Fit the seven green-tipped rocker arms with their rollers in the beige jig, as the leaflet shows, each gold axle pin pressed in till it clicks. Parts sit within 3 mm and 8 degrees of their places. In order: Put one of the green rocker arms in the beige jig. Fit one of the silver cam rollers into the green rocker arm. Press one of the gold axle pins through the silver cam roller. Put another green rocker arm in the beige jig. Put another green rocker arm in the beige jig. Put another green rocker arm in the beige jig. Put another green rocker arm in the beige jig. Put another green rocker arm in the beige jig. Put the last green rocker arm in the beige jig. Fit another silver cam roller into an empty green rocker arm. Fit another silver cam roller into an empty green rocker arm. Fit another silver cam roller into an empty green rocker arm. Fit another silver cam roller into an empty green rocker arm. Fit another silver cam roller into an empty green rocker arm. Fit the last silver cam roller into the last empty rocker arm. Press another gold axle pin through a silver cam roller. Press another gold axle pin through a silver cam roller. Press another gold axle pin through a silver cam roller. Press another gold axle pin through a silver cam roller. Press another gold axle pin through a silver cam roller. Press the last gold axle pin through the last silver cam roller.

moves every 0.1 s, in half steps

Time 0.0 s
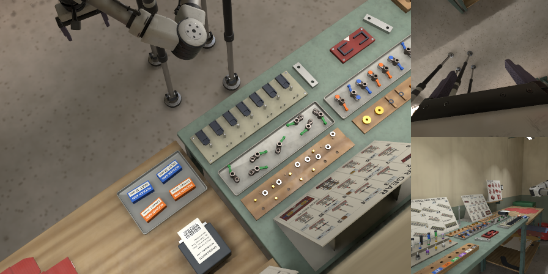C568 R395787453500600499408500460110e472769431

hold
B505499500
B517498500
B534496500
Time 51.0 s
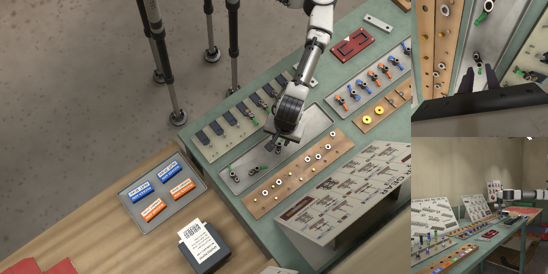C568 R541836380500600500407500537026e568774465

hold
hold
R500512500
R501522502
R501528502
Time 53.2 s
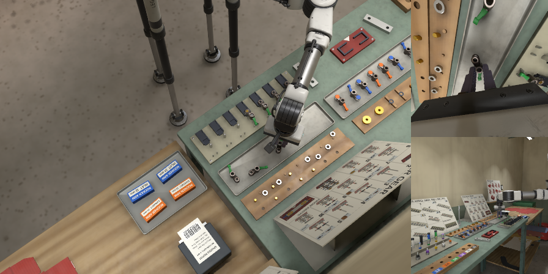C568 R541840380500600500407500538016e568775466

R482460509500508500500
R474462512500528500500
R468476516500550500500
R464488518500570500500e501492504
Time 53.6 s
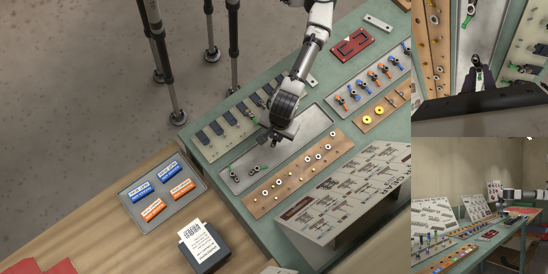C568 R537833383500600500416500554016e568773466

R460494519500580500500e501494502
R460498519501586502500e500496500
R460500519501586502500e500502500
R459500517501586502500e500498500
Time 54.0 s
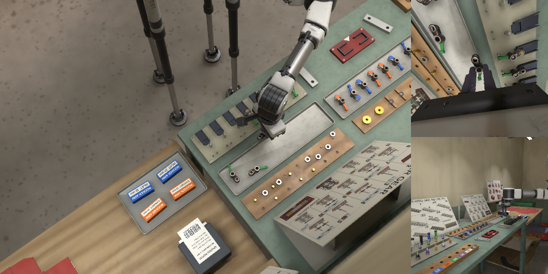C568 R529832386500600500458500591016e569772467

R460500519500586500500e499498496
R460498519500586500500e498498494
R460498519498586501500e499498498
R460500519499588503500
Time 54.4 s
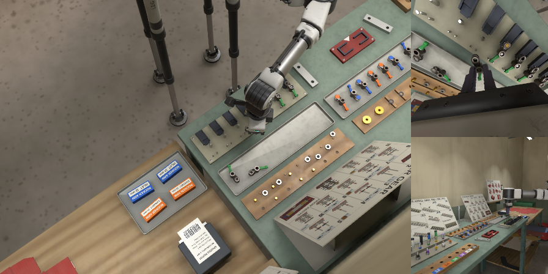C568 R521832390500600500517500599016e568771466

R460502519501586502500
R460500519501584502500
R460500519500578500500e496496489
R466502517500562500500
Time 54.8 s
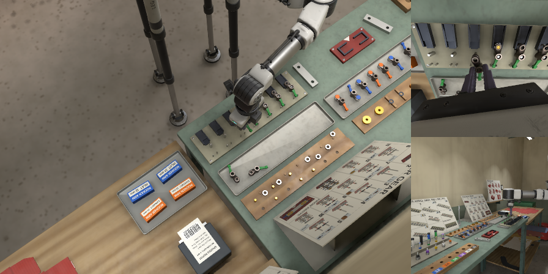C568 R513832394500600500568500573016e568772465

R473506514500540500500
R484508508501518502500
R493508503500506500500
hold
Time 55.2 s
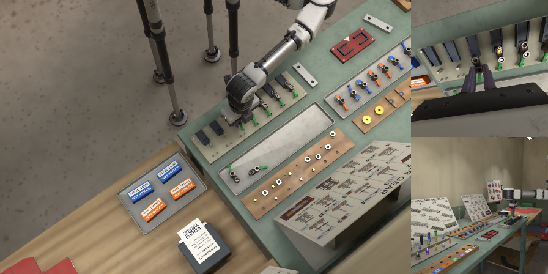C568 R509834396500600501580500559016e567773463

R500504500
R500502500
hold
hold
R501504497
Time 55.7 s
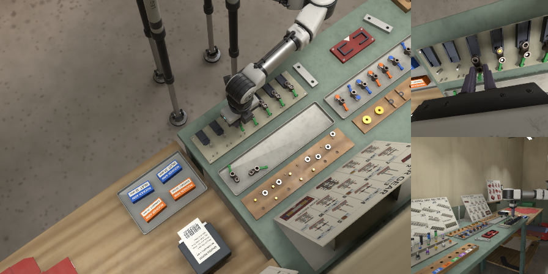C568 R509834396500600500581500559016e567773463

R501508497
R501516497
R500522500
R500526500
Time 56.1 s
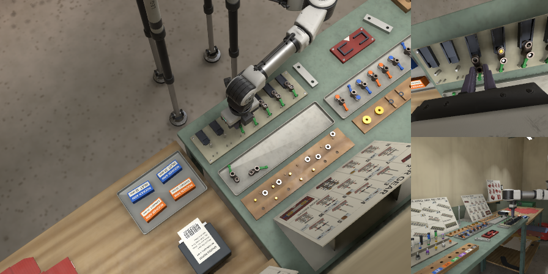C568 R509837395500600501581500559016e567775463

R500524500
R500516500
R500510500
hold
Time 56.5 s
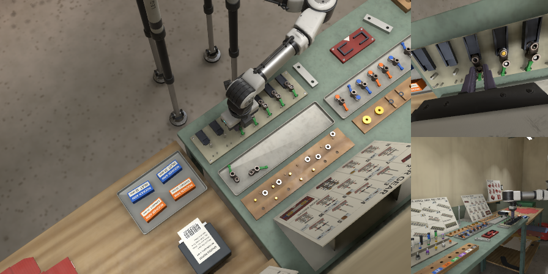C568 R509841395500600501581500559016e567777463

hold
hold
R500500500500500500515
R500500500500500500510
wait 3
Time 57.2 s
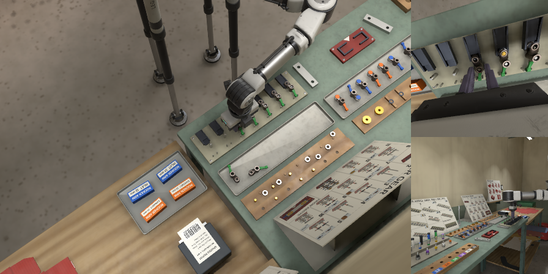C568 R509841395500600500581500559027e567777463

hold
R502492499
R503478497
R507470485500494500500e500478494
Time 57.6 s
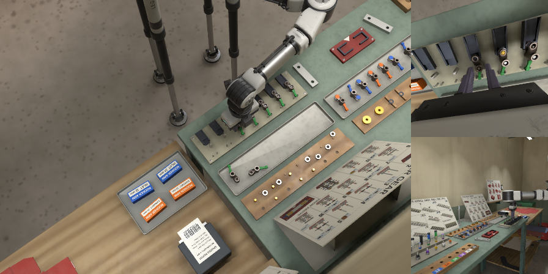C568 R509839395500600500581500559026e567776463

R514470463500484500500
R521478443500464500500
R525486435500440500500
R525496435500422500500e487496464
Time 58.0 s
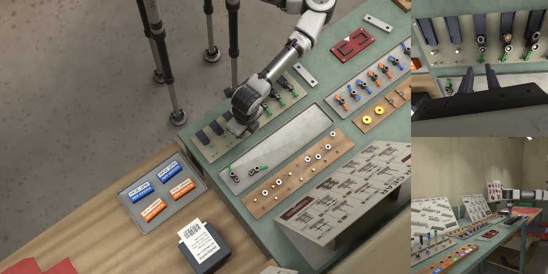C568 R513834386500600501565500576026e565773458

R524500433499416498500
R524502433499414498500
R524504433499414498500
R526502433500414500500e479498461
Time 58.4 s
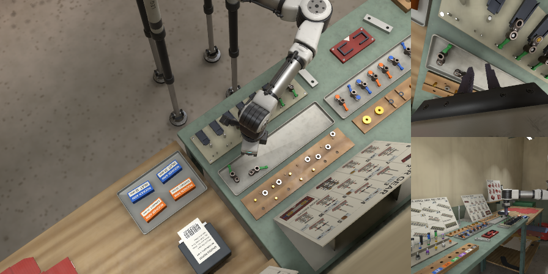C568 R517835374500600500518500598026e562774450

R525502435500416500500
R522502445499430498500
R516506458499452498500
R511506472499474498500
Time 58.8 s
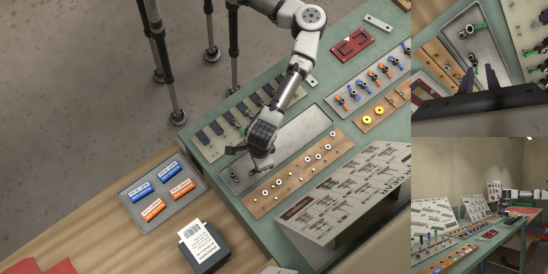C568 R522835361500600501463499593026e557774443

R504508488500488500500
R501506497
R501506502
hold
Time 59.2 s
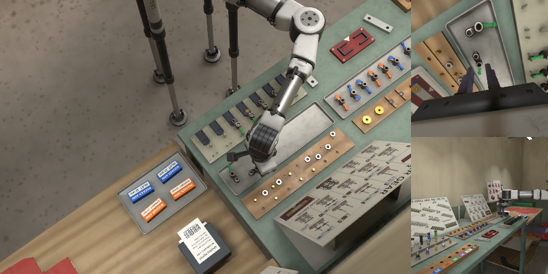C568 R523836360500600501458499591026e557775442

hold
hold
R500510500
R502520499
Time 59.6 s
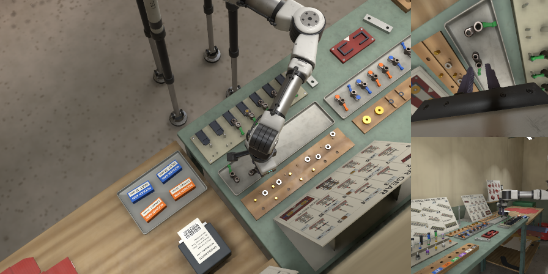C568 R523838360500600501459499591026e557775442

R502528499
R500526500
R500520500
R500510500
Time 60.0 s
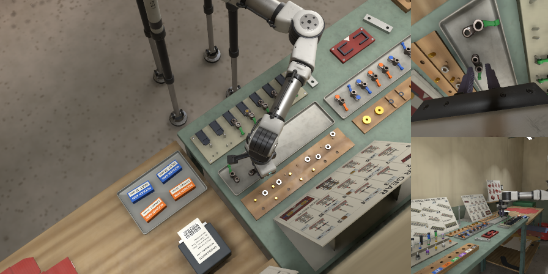C568 R523842360500600501459499591026e557778442

R500504500
hold
R500500500498500501483
R500500500
hold
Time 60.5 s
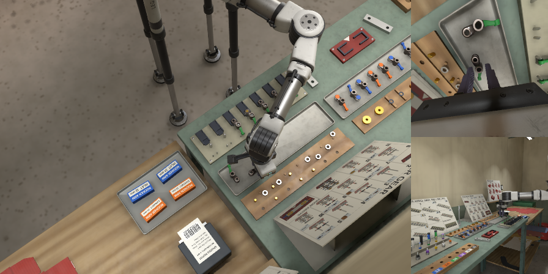C568 R523843360500600500459500591026e557779443

hold
hold
hold
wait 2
R500484500e499486496
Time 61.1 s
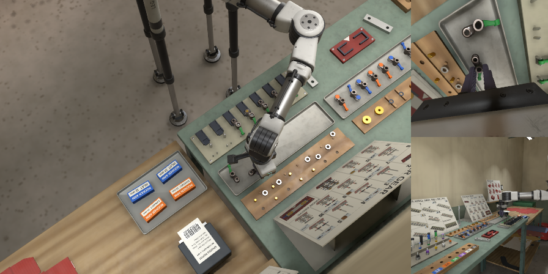C568 R523843360500600500459500591016e557779443

R498468501500502500500e502476499
R489452511500506500500
R478452525502512499500
R465458539500534500500
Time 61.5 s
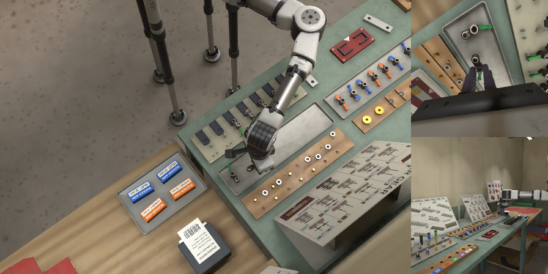C568 R521835362500600500462500593016e558774444

R454478549500558500500e513488519
R452492554500578500500e511492519
R450498555500586500500e510496515
R450504555501590502500e510504515
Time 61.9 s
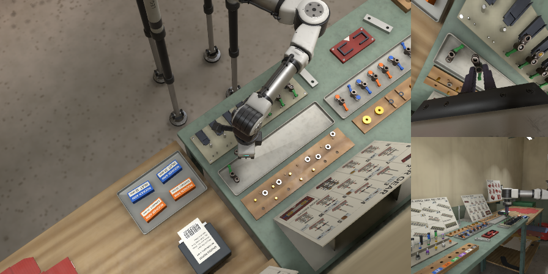C568 R512832372501600500510500600016e560772447

R450500555501592502500e507500512
R450500555501590502500e503498507
R453500552500586500500e505500507
R460502543500568500500e501502504
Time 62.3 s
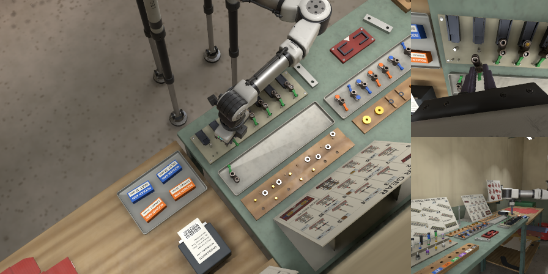C568 R502832383500600500566500575016e561772450

R471504532500546500500
R485508516501522502500
R494508507501508502500
R500506500
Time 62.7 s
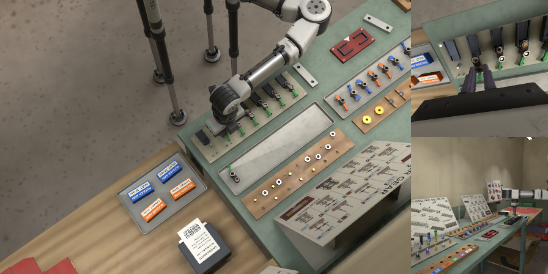C568 R498833387500600500580500560016e562773450

R500504500
hold
hold
hold
R500504500
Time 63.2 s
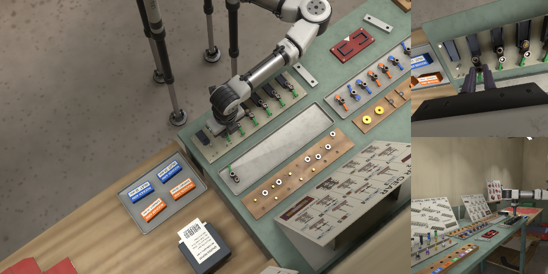C568 R498834387500600500580500560016e562774450

R499508498
R499518498
R500522500
R501526502
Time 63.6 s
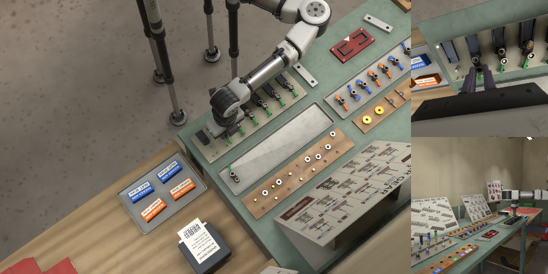C568 R498838387500600500580500560016e561775450

R502522499
R500516500
R500510500
hold
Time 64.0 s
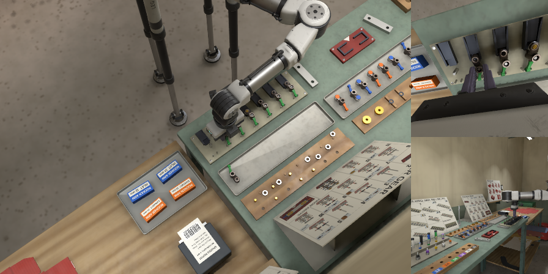C568 R498841387500600500580500560016e561777450

hold
hold
R500500500500502500515
R500500500500502500511
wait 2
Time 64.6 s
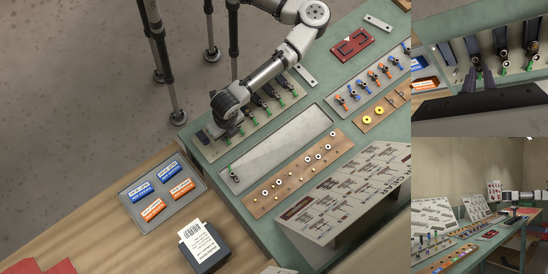C568 R498841387500600500581500559020e561777450

hold
hold
R502492499
R501480497
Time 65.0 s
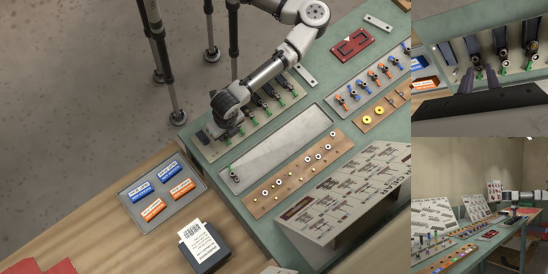C568 R498840387500600500581500559027e561777450

R504470477e493478486
R508468446e481476467
R512476417500504500500
R516490400500508500500
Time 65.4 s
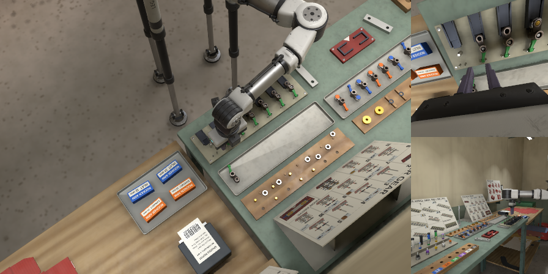C568 R500834375500600500582500557027e558774445

R515500398500508500500
R516502405499508498500e457500443
R512504425499508498500e467494457
R508506448497506499500
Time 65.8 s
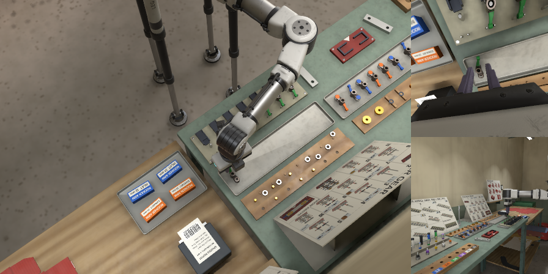C568 R503835358500600501585499553027e550774434

R504508471
R502506489
R501508497
hold
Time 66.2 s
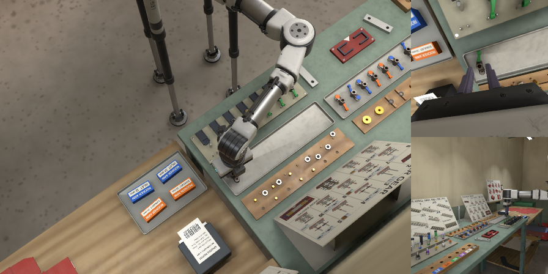C568 R503836355500600500585500552027e549774432

R500504500
hold
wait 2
R500510500500502500500
R498522501
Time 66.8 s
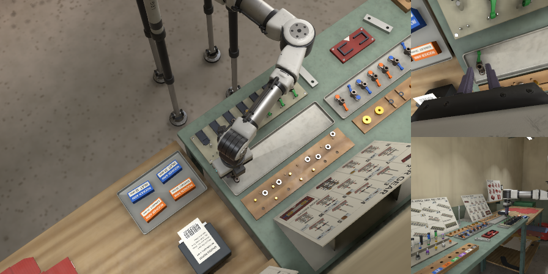C568 R503837355500600500585500552027e549775432

R498530501
R498526501
R500518500
R500510500
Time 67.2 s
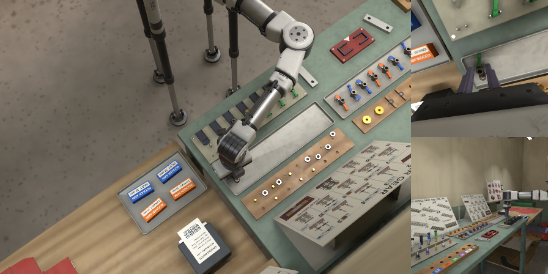C568 R503842356500600500586500552027e549778432

hold
R500502500
R500500500500500500482
hold
R500500500
hold
